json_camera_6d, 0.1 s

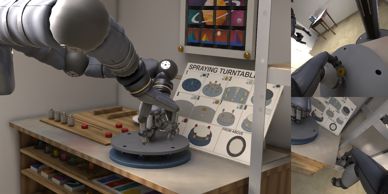R 31 99 1151, -1 98 18, 87 -8 48, 36, tips 15 12 124, 15 81 125, 6 44 74, -10 40 66, -21 39 59. L 17 120 1489, 0 99 17, 37 -16 92, 21, tips 15 -26 124, 24 -64 125, 6 -61 125, -10 -43 56, -22 -42 50. Base. Camera 461, 1 -98 -18
{"right": {"position": [0.031, 0.099, 1.151], "rotation": [-0.488, -0.166, 0.857, 0.873, -0.080, 0.482], "gripper": 0.036, "thumb": [0.015, 0.012, 0.124], "index": [0.015, 0.081, 0.125], "middle": [0.006, 0.044, 0.074], "ring": [-0.010, 0.040, 0.066], "little": [-0.021, 0.039, 0.059]}, "left": {"position": [0.017, 0.120, 1.489], "rotation": [-0.931, -0.067, 0.359, 0.365, -0.157, 0.918], "gripper": 0.021, "thumb": [0.015, -0.026, 0.124], "index": [0.024, -0.064, 0.125], "middle": [0.006, -0.061, 0.125], "ring": [-0.010, -0.043, 0.056], "little": [-0.022, -0.042, 0.050]}, "base": [0.000, 0.000, 0.000]}

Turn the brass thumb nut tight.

{"right": {"position": [0.031, 0.098, 1.151], "rotation": [-0.488, -0.166, 0.857, 0.873, -0.080, 0.482], "gripper": 0.036, "thumb": [0.014, 0.012, 0.124], "index": [0.015, 0.082, 0.125], "middle": [0.006, 0.044, 0.074], "ring": [-0.010, 0.040, 0.066], "little": [-0.021, 0.039, 0.060]}, "left": {"position": [0.016, 0.120, 1.490], "rotation": [-0.936, -0.066, 0.345, 0.351, -0.163, 0.922], "gripper": 0.007, "thumb": [0.017, -0.035, 0.122], "index": [0.023, -0.057, 0.124], "middle": [0.006, -0.057, 0.123], "ring": [-0.010, -0.042, 0.056], "little": [-0.022, -0.041, 0.051]}, "base": [0.000, 0.000, 0.000]}
